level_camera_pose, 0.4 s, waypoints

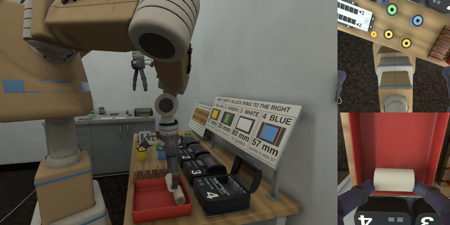R 11 282 440, 7 100 1, -18 0 98, 47, tips 0 -32 146, 0 32 146. L -150 4 784, 0 100 0, 55 0 -84, 126, tips 0 75 146, 0 -74 147. Base. Camera 367, 0 16 99, 100 1 0
R503570360507600501482500598047t500500500i500500500 L462501446500600500555500416126t500500500i500500500 B500500500

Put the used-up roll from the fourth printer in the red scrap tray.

R499571360504600500482501598032t500510498i500486497 L463501446500600500554500416126
